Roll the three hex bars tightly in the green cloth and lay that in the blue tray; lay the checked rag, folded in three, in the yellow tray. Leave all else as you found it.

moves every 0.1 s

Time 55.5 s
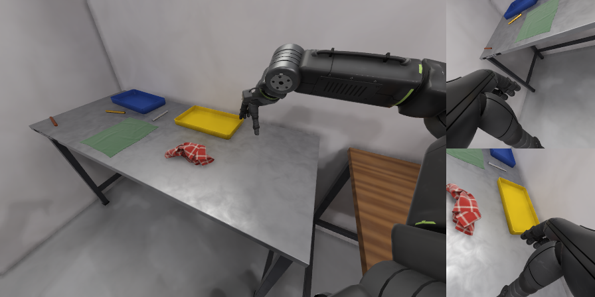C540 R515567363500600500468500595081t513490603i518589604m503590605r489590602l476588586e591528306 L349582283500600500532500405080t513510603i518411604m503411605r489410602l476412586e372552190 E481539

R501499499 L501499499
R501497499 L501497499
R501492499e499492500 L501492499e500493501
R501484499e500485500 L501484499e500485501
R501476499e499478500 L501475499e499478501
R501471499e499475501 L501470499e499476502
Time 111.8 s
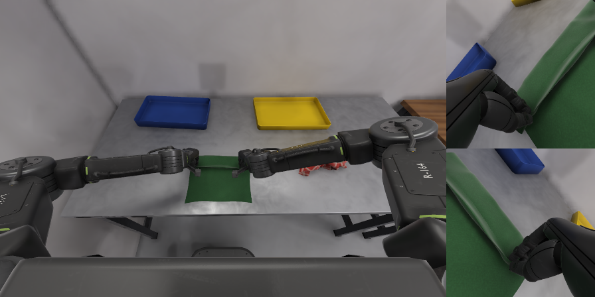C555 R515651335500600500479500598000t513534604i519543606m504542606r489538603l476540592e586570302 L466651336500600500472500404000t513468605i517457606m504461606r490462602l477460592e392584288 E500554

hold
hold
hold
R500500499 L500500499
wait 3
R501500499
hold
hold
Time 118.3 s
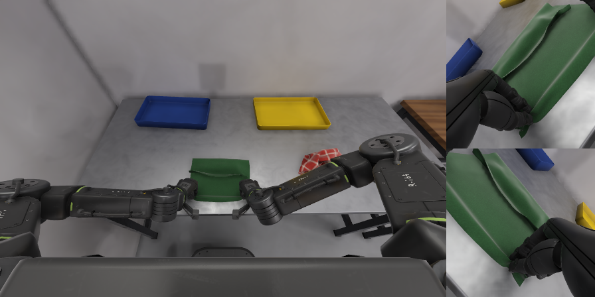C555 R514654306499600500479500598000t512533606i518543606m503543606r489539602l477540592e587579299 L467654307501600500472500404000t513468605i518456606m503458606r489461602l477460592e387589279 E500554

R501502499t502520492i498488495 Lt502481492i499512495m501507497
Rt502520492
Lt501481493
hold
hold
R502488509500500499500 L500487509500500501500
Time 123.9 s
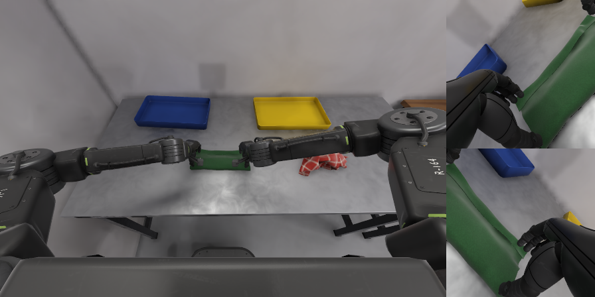C555 R516644340500600500483500599056t513505604i518573605m503574605r490574602l477574592e587565303 L467645342500600500478500403056t513495605i518426605m503426605r489426602l477426592e393581291 E500554

R504533497 L501532498
R502526498 L500526498
R501516498 L500517498
hold
hold
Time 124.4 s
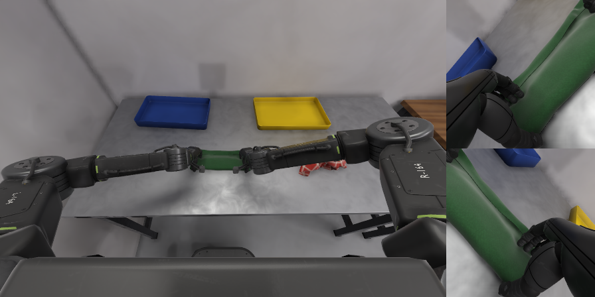C555 R517653340500600500483500599056t513505604i518573605m503574605r490574602l477574592e585571302 L467653341500600500478500403056t513495605i518426605m503426605r489426602l477426592e395586290 E500554

hold
R500500499
hold
hold
hold
L500498500
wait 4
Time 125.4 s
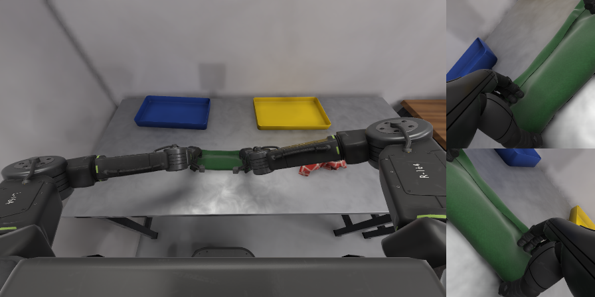C555 R517653340500600500483500599056t513505604i518573605m503574605r490574602l477574592e585571302 L467653342500600500478500403056t513495605i518426605m503426605r489426602l477426592e395586290 E500554

R500501499 L500501499
Rt500504500i500498500m500497500r500498500l500499500 Lt500497500i500503500m500503500r500503500l500503500
R500502499t500506500i500495500m500495500r500495500l500497500 L500502499t500495500i500505500m500505500r500505500l500506500
Rt500506500m500495500l499497500 L500503499i500505500r500505500
R501501499t500505500i500495500m500495500r500495500l499500499 L500503499t500496500i500505500m500505500r500505500l500505500
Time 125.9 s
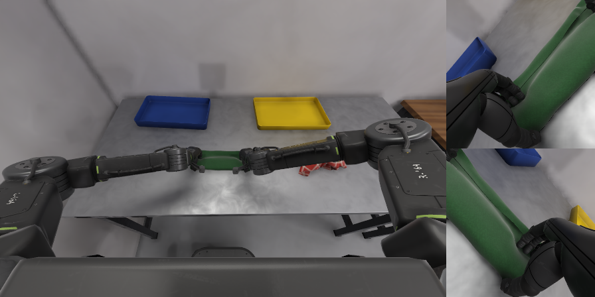C555 R517654340500600500483500599047t513510604i518569605m503569605r490569602l478568593e585571302 L467654342500600500478500403047t513491605i518431605m503431605r489431602l477432592e395586290 E500554

R501502499t500505500i500495500m500495500r500495500l499502498 L500503499t500496500i500505500m500505500r500505500l500506500
Rt500504500i500495500m500495500r500495500 Lt500496500i500505500m500505500r500505500
R500503499t500504500i500495500m500495500r500495500l500506498 Lt500496500i500505500m500505500r500505500l500505500
Rt500504500i500495500m500495500r500495500 Lt500496500i500505500m500505500r500505500l500505500
R500502499t500504500i500495500m500495500r500494500l500504500 Lt500496500i500505500m500505500r500505500l500505500
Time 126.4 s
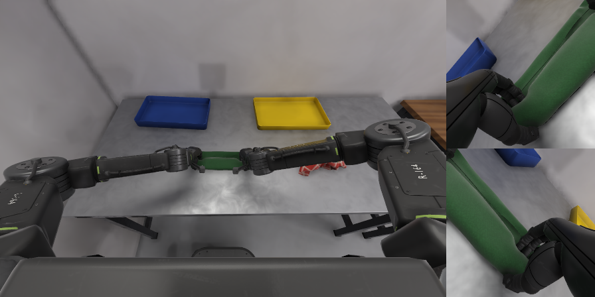C555 R517654340500600501483499599034t513516604i518564605m504562605r490561602l477575591e585572302 L467654342500600501477501403035t513486605i518437605m503438605r489439602l477440592e396587290 E500554

Rt500504500i500495500m500495500r500494500 Lt500495500i500505500m500505500r500505500l500505500
Rt500504500i500494500m500495500r500494500 Lt500495500i500505500m500504500r500505500l500505500
Ri500494500m500495500r500494500 L499503498t500495500i500506500m500504500r500505500l500505500
Rt500503500i500494500m500495500r500494500 Lt500495500i500506500m500504500r500505500l500505500
Rt500503500i500493500m500495500r500494500 L499502498t500495500i500506500m500504501r500505500l500505500
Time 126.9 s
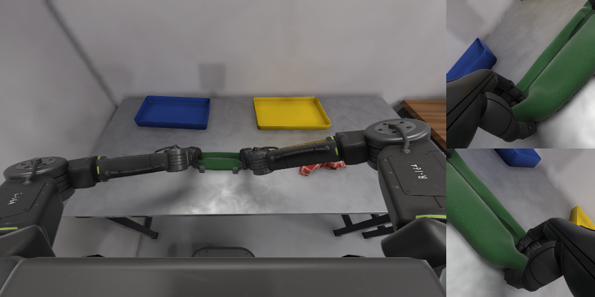C555 R517654340500600501483499599024t513521604i518559606m504555605r490552603l477575592e585572302 L467654342500600501477501403023t513479605i518441606m503444605r489446602l477448592e395587290 E500554

Rt500504500i500493499m500495500r500494500 Lt500495500i500507500m500504501r500505500l500505500
Ri499492499m500495500r500494500 Lt500495500i500507500m500505500r500505500l500505500
Rt499504500i499492499m500495500r500494500 Lt500494500i499508500m500506500r500505500l500505500
Rt499504500m500495500r500494499 L499503498t500494500i499509499m500506500r500505500l500505500
Ri500494500m500495500r500494499 L499503498t499494500i499505499m500506500r500505500l500505500
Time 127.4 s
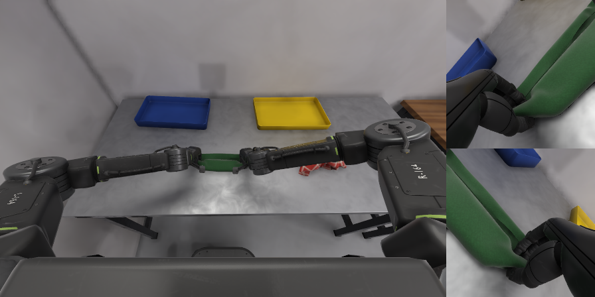C555 R517654340500600501483499599012t513525605i518552606m504547605r490543602l477575592e585572302 L467654342500600501477501403010t513472605i518448607m503451606r489454602l476455592e395586290 E500554

Rt500504500i500494500m500495500r500495500 Lt499493499m500506499r500505500l501505500
Rt500505500i500493500m500495500r500496500 Lt499492499m500506499r500505500
Rt500505500i500497499m500495500 Lt500492499i500502499m500503499r500506500
Rt500506500m500494500 L498502499t500492498i500506499r500501500l500498500
Rt500508499m500495499 Lt501484494i500511497m500506498r501500500l500499500
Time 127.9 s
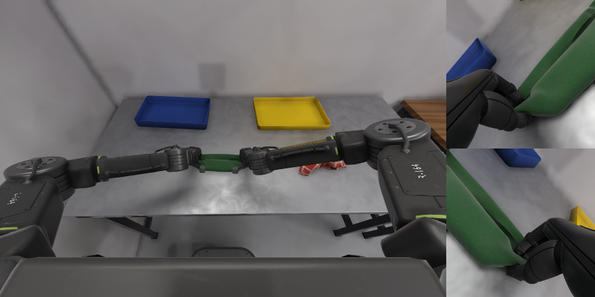C555 R517654341500600501483499599006t513527606i518549606m504543606r490538602l477575592e585572303 L468654342500600501477501403005t513469606i518449606m503453606r489460602l477459592e396587290 E500554

Rt500505499i499497499m500498499 Lt502476489i499515495m501509496r501500500
R502503498t500513496i499492498m500496498 Lt502475488i499515494
Rt501521491i499488496m500493496
Rt502526489i499485495m501491496l500499500 Lt501476489
Rt502525489
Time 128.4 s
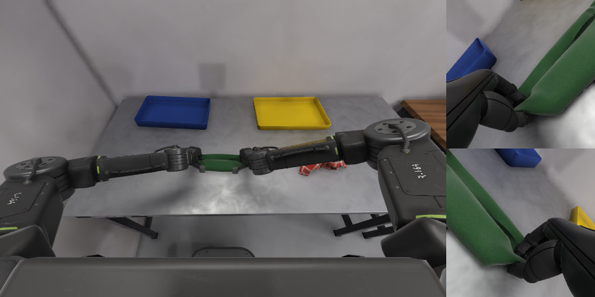C555 R517654340500600501483499599002t514530605i518547606m503543606r490538602l477575592e585571303 L467654342500600500477501403002t514467605i519451606m504453606r490460603l477458592e396586290 E500554

hold
R502502499l500499500
Ri498487494
hold
Rl500499500
hold
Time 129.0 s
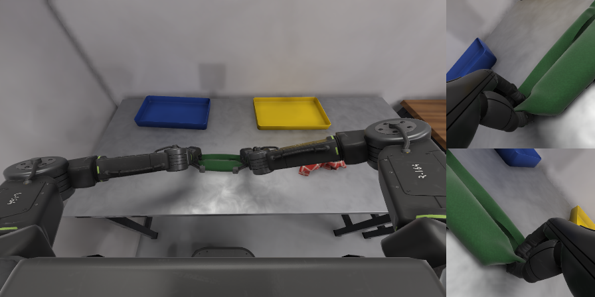C555 R517654340500600500483500599002t515530605i516546606m505542606r490538602l477572592e585571303 L467654342500600500477500403002t514467605i519451606m504453606r490460603l477458592e396586290 E500554

hold
R501496499l500499500 L499497498
R501489499 L499490498
R501482499 L499483499
R501477499l500499500 L499477499
R501469498 L500468499
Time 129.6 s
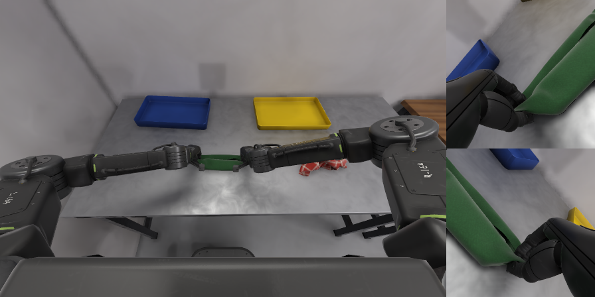C555 R517650340500600500483500599001t515530605i516546606m505542606r490538602l477571592e586569302 L467650341500600500478500403002t514467605i519451606m504453606r490460603l477458592e394585290 E500554

R501459499e507474501 L500459499
R500452499l500499500e507469501 L499452499
R499448500e506466501 L498449501500501500500
R493451505500502499500 L493450508500502500500
R486455511500504499500 L486454517500504501500
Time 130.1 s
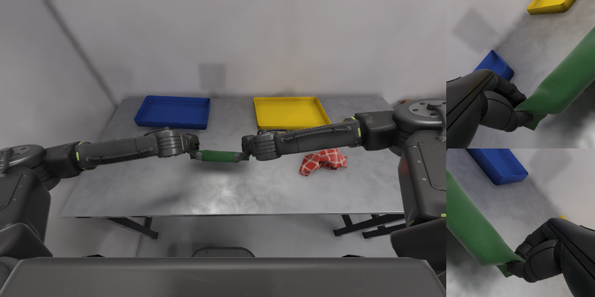C555 R516632340500600500484500599001t515530605i516546606m505542606r490538602l477569592e589558302 L467632342500600500477500403002t514467605i519451606m504453606r490460603l477458592e391577291 E500554

R477465518500506500500 L478464527500506500500e489472500
R470475523500507500500 L471475536500508500500e490477498
R466484526500508500500 L466483541500509500500e492480498
R464488528500509500500 L464487544500509500500
R463490528500509500500 L464488545500509500500
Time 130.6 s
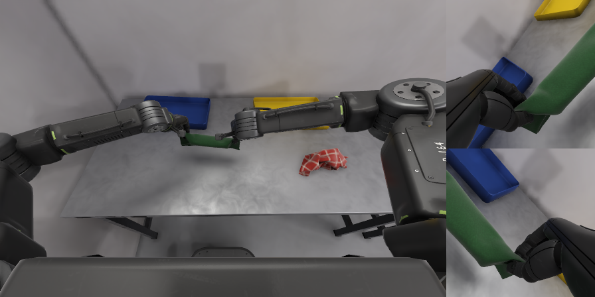C555 R505622350501600500494500600001t515530605i516546606m505542606r490538602l477569592e577553309 L456623356499600499467499406002t515467605i519451606m504453606r490460603l477458592e387568290 E500554

R464491528500509500500 L465489544500509500500
R473493521501507500500 L473490534501507500500
R484495512 L484493520
R494497504501502501500
L499497501501500500500
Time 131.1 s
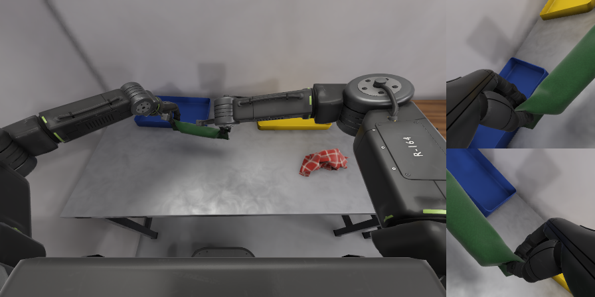C555 R495620357501600499502501600001t515530605i516546606m505543606r490538602l477569592e565554312 L447620368499600499459499409002t515467605i519451606m504453606r490460603l477458592e388566291 E500554

hold
hold
hold
hold
hold
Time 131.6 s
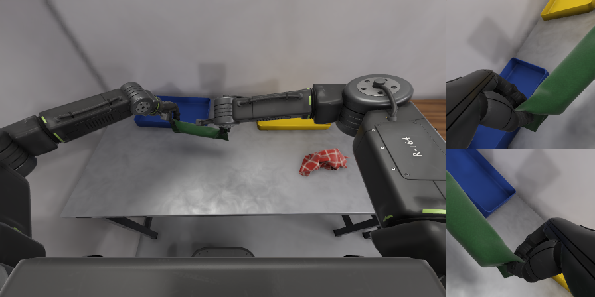C555 R495620358500600500502500600001t515530605i516546606m505543606r490538602l477569592e565554312 L447620369500600500459500409002t515467605i519451606m504453606r490460603l477458592e388566291 E500554

hold
hold
hold
hold
hold
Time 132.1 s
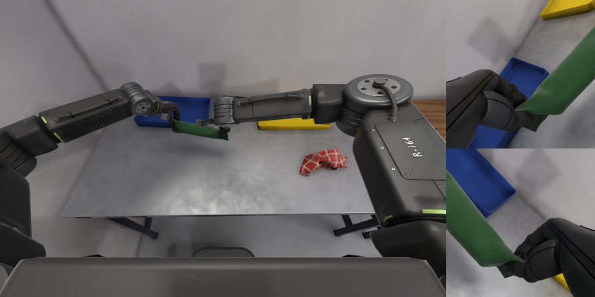C555 R495620358500600500502500600001t515530605i516546606m505543606r490538602l477569592e565554312 L447620369500600500459500409002t515467605i519451606m504453606r490460603l477458592e388566291 E500554

hold
hold
hold
hold
hold
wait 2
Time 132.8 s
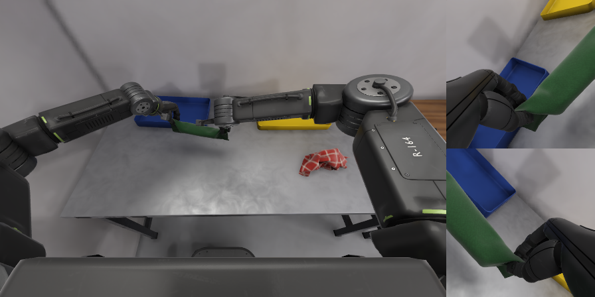C555 R495620358500600500502500600001t515530605i516546606m505543606r490538602l477569592e565554312 L447620369500600500459500409002t515467605i519451606m504453606r490460603l477458592e388566291 E500554

B501500501
B507503503
B517506508
B527510513
B535513517
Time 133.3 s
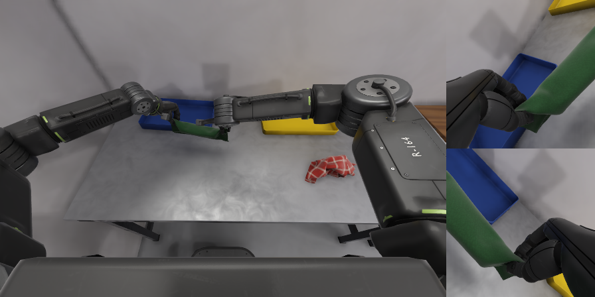C555 R495620359500600500502500600001t515530605i516546606m505543606r490538602l477569592e565555312 L446620370499600500459500409002t515467605i519451606m504453606r490460603l477458592e388566292 E500554

B541516520
B545517523
B547518523
R501497496 B546518523
B542516521
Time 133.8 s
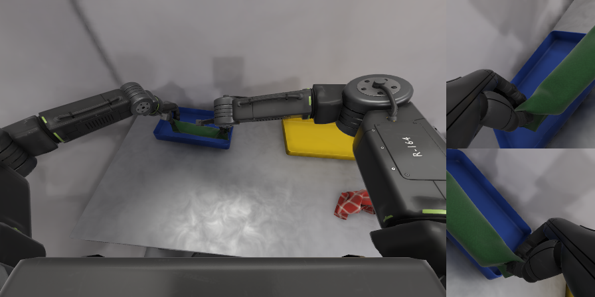C555 R495620358500600500502500600001t515530605i516546606m505542606r490538602l477569592e566554309 L447620368500600500459500409002t515467605i519451606m504453606r490460603l477458592e389566289 E500554

B537514518
B530511514
B520508510
B510504505
hold
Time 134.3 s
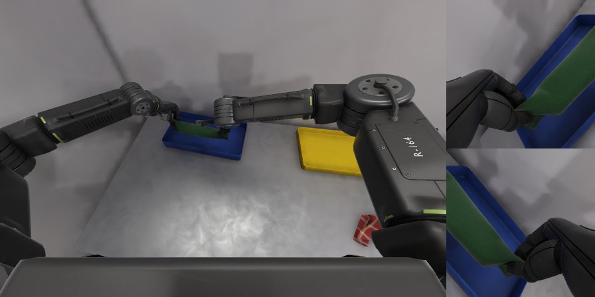C555 R495620357501600500502500600001t515530605i516546606m505542606r490538602l477569592e566554311 L447620368500600500459500409002t515467605i519451606m504453606r490460603l477458592e388565289 E500554

hold
hold
hold
hold
hold
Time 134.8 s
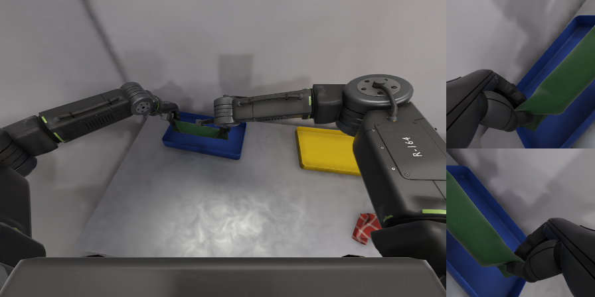C555 R495620358500600500502500600001t515530605i516546606m505542606r490538602l477569592e565554312 L447620369500600500459500409002t515467605i519451606m504453606r490460603l477458592e388566291 E500554

hold
hold
hold
hold
hold
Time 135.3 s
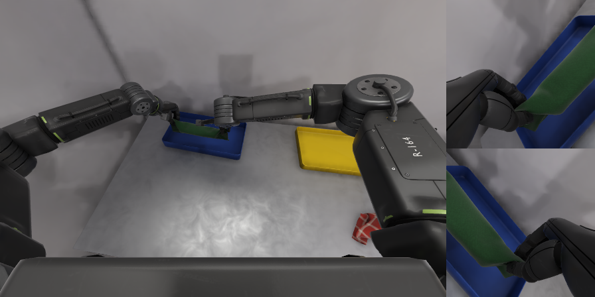C555 R495620358500600500502500600001t515530605i516546606m505542606r490538602l477569592e565554312 L447620369500600500459500409002t515467605i519451606m504453606r490460603l477458592e388566291 E500554

R501499499 L501499499
R501501499 L501501499
R501516502 L501516502
R500534506 L500534508
R502542513 L501542515500501500500
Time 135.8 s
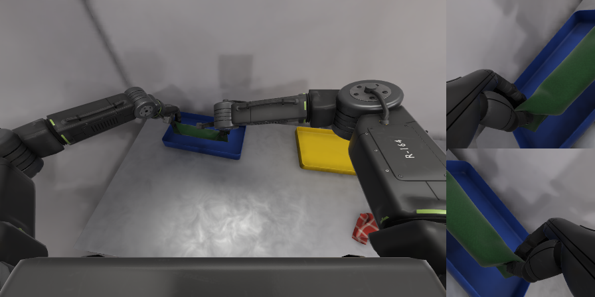C555 R495624359501600500502500600001t515530605i516546606m505542606r490538602l477569592e564557313 L447624370500600500459500409002t515467605i519451606m504453606r490460603l477458592e389568292 E500554

R504541519 L502541520
R506536522e489521499 L505535522
R507533523e487519499 L506531523501500500500
R507530523e486518499 L507529523
R507528522501500501500e487518498 L506528522
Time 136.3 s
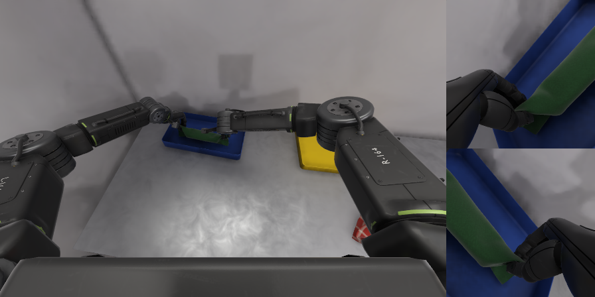C555 R496640367501600499502501600001t515530605i516546606m505542606r490538602l477569592e559566312 L448640379500600499458499409002t515467605i519451606m504453606r490460603l477458592e399575297 E500554

R507525520 L505525519
R506521517 L504521516
R505518514 L504517514
R504515512 L503515512
R503511507 L502510508
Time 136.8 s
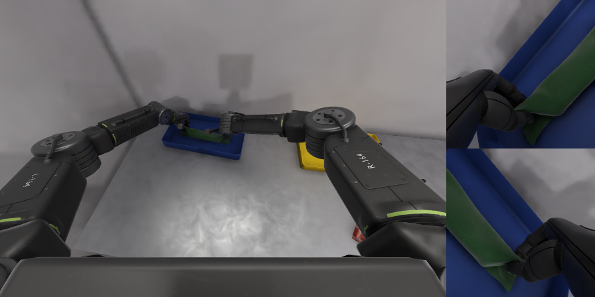C555 R498650375500600499502501600001t515530605i516546606m505542606r490538602l477569592e554572311 L450650386500600499458499409002t515467605i519451606m504453606r490460603l477458592e408580302 E500554

hold
R502502501 L502502501
hold
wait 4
L501499498
hold
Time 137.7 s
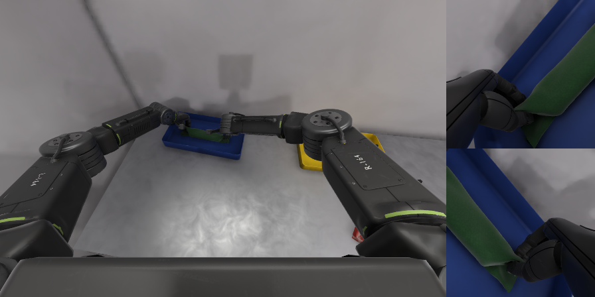C555 R498651376500600500502500600001t515530605i516546605m505542606r490538602l477569592e553574311 L450651388500600500458500409002t515467605i519451606m504453606r490460603l477458592e411581303 E500554

hold
L501498498
Rt500523490i500488495m499492496r500501500l500499500 Lt501478490i498513495m500508496r500499500l500499500
Rt499512495i501496498m498500498r499507501l500497500 Lt500489495i498505497m499501498r499493500l498493501
Rt498496499i501508500m498512499r499516501l500495500 Lt498506499i499495499m499492499r499487501l498487501
Rt498489500i501510500m499518501r499518501l500494500 Lt498514500i499490500m500489499r500480501l500485500
Rt498487500i501513500m499515499r501512500 Lt499515500i500489500m500488499r500486500l501489499
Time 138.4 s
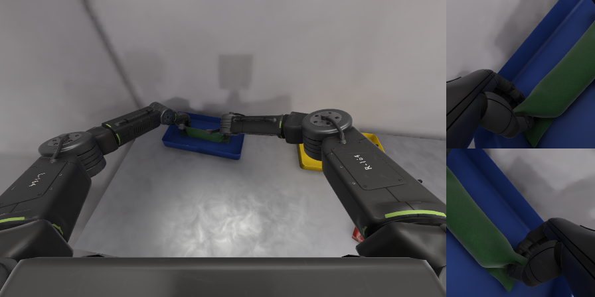C555 R498651376500600500502500600012t514527604i517552605m504553606r489551603l477565592e553574311 L450651387500600500458500409012t513472604i518447605m503447605r489447603l475447593e411581303 E500554

Rm500508499r500505499 Li500493500m500493500r501493499
Rt499496500i501504500m500502499r500505499l500499500 L501499498t500504500i500498500r500498499l501495500
hold
R501490499m500499500 L501491498t500499500m500501500
R501471499t500501500 L501471498t500499500
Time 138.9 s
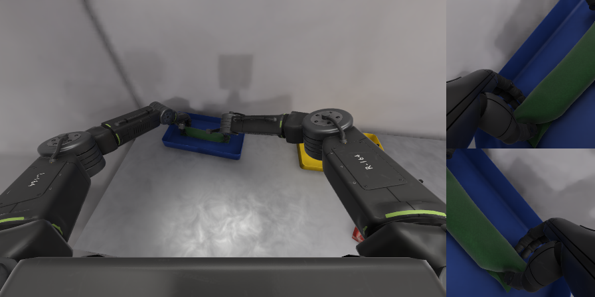C555 R498650376500600500502500600029t512518605i518560605m503560605r489560602l477562592e553573311 L450650387500600500458500409029t513482604i518440605m503440605r489440602l477439592e411581302 E500554

R503452497t500496500i500504500m500504500r500504500l500504500e515471505 L502452494500499500500t500504500i500496500m500496500r500496500l500495500e481475500
R509444491t500494500i500507500m500507500r501507500l500507500e524465504 L507444484500496500500t500507500i500493500m500493500r500493500l500493500
R516449483i500506500e531466501 L513450470500492500500
R524465476 L519465455500489500500
R529481470r500501500 L524480444500486500500
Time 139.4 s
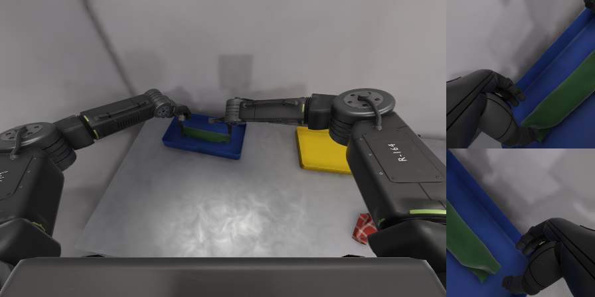C555 R502632373500600501502499600041t512513605i518566605m503566605r490567602l477569592e564561312 L453633380500600500465500406041t513488604i518434605m503434605r489433602l477432592e400571300 E500554

R533492468 L527491438500484500500
R534497467 L529496436500483499500
R535498466 L529498435500483499500
R535499465499499500500e537495484 L529498435500483499500
R535500465e537494482 L529498434499483500500e505509501
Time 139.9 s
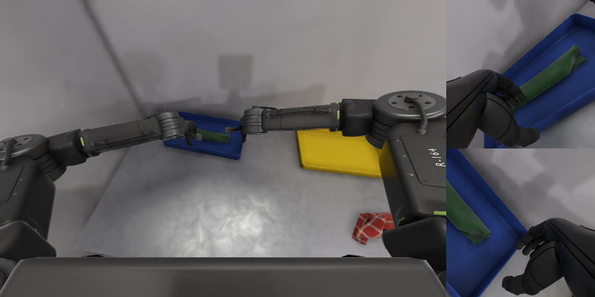C555 R517630359500600501502499600042t512512605i518567605m503567605r490567602l477569592e580559307 L465630353500600501489501401042t513488604i518433605m503433605r489433602l477432592e395575295 E500554

R534500466 L529499434499483500500e513498511
R534500466 L531499435499484500500e526464530
R530500470 L526499443499486500500e538438540
R521499479 L514500461499490501500e533442533
R512500488 Le521464518
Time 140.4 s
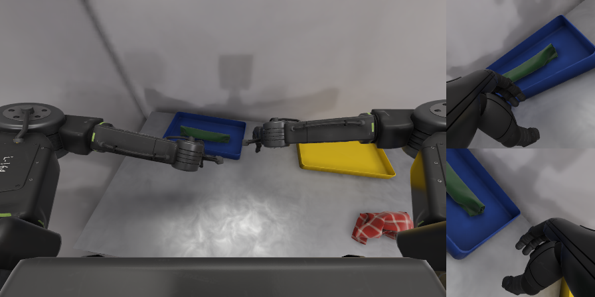C555 R527630348499600500502500600042t512512605i518567605m503567605r490567602l477569592e593557299 L475630332501600501507501400042t513488604i518433605m503433605r489433602l477432592e403563305 E500554

L498500492499497501500
hold
hold
hold
hold
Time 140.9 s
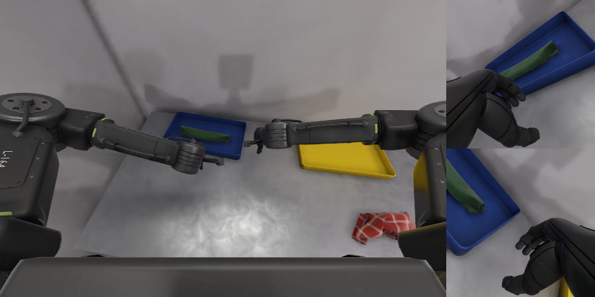C555 R529630347500600500502500600042t512512605i518567605m503567605r490567602l477569592e595557298 L475630330500600500509500400042t513488604i518433605m503433605r489433602l477432592e406559306 E500554

R500499499 B499498499
B496492498
B493484497
B489476496
B486469495
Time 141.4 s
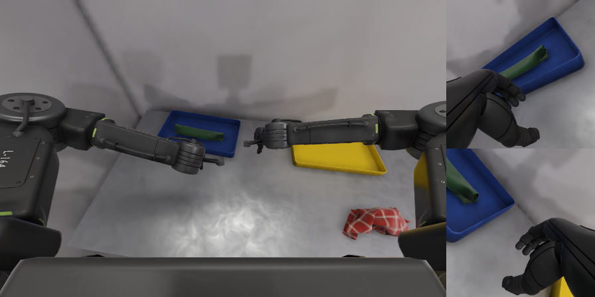C555 R529630346500600500502500600042t512512605i518567605m503567605r490567602l477569592e594557298 L475630330501600500509500400042t513488604i518433605m503433605r489433602l477432592e405559306 E500554

B483462493
B480456492
B478451491
B476447490
B473443489
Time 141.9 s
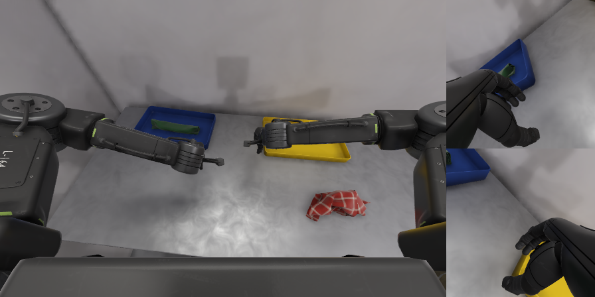C555 R529630347500600500502500600042t512512605i518567605m503567605r490567602l477569592e595557298 L475630330500600500509500400042t513488604i518433605m503433605r489433602l477432592e406559306 E500554

B472440488
B471438488
B471437488
B470436488
B471437488
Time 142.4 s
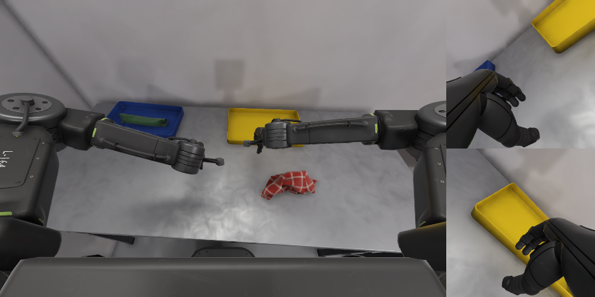C555 R528630347500600500502500600042t512512605i518567605m503567605r490567602l477569592e594557298 L475630330500600500509500400042t513488604i518433605m503433605r489433602l477432592e406559306 E500554

B472439488
B473441489
B474444490
B476449490
B479454491
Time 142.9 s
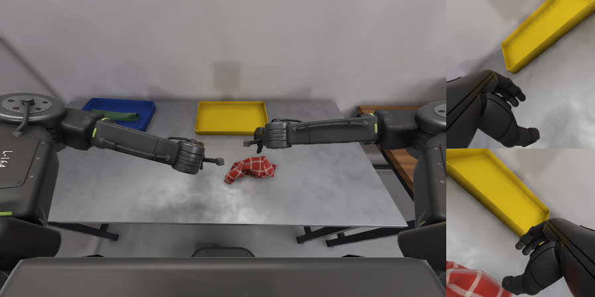C555 R528630347499600500502500600042t512512605i518567605m503567605r490567602l477569592e593557298 L474630330500600500509500400042t513488604i518433605m503433605r489433602l477432592e405559307 E500554

B482460492
B484466494
B487473495
B491480496
B495488497
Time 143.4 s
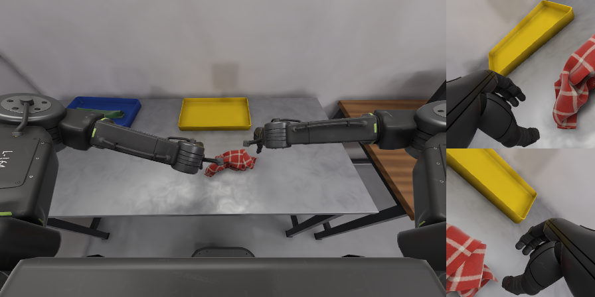C555 R528630347499600500502500600042t512512605i518567605m503567605r490567602l477569592e592557299 L474630331500600500509500400042t513488604i518433605m503433605r489433602l477432592e404559307 E500554

B498495499
hold
L498500499
hold
hold
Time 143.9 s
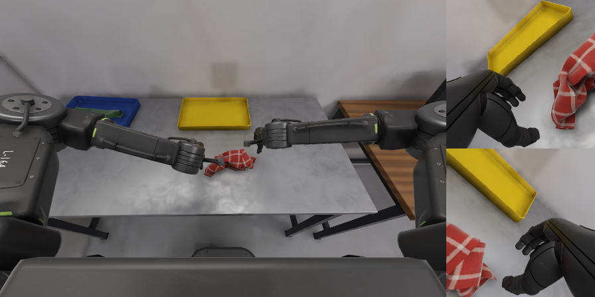C555 R529630347500600500502500600042t512512605i518567605m503567605r490567602l477569592e595557298 L475630330500600500509500400042t513488604i518433605m503433605r489433602l477432592e406559306 E500554

hold
hold
hold
hold
R501520500 L502520502e512501506
